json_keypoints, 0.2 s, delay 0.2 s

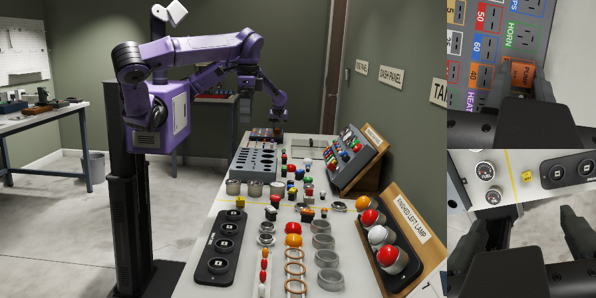R 428 -313 304, 0 0 -100, 0 -100 0, 94. L 515 550 59, 0 44 -90, 100 0 1, 27. Base. Camera 535 -1384 520, -16 94 -29, 99 17 1
{"right": {"points": [427.6, -313.0, 424.1, 427.9, -255.7, 304.2, 427.9, -369.7, 304.0]}, "left": {"points": [514.5, 497.9, 167.2, 538.4, 550.4, 59.4, 491.6, 550.3, 59.1]}, "base": [0.0, 0.0, 0.000]}

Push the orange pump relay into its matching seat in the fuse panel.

{"right": {"points": [430.4, -310.4, 423.9, 430.4, -253.5, 303.8, 430.4, -367.5, 304.0]}, "left": {"points": [515.5, 500.1, 148.5, 525.2, 550.5, 39.5, 505.2, 550.4, 39.6]}}
